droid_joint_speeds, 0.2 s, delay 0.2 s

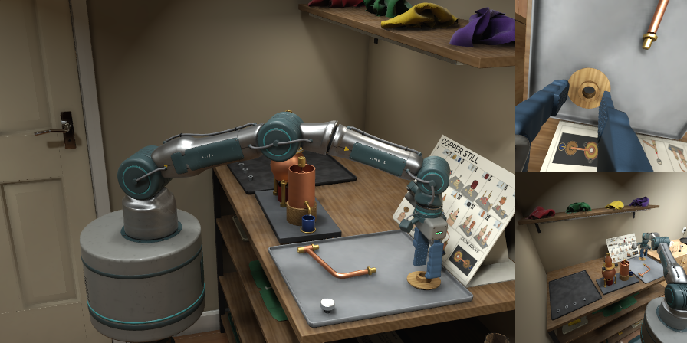R joints 31 65 41 5 76 -32, 681 -372 54, 1 9 -100, 2 100 9, 52. Torso joints 152. Base. Camera -52 -1567 825, 23 90 -36, 97 -26 -2

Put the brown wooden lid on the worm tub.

[-0.01, -0.02, 0.13, 0.00, -0.14, 0.00, 0.43, 0.000, 0.000, 0.000, 0.00]
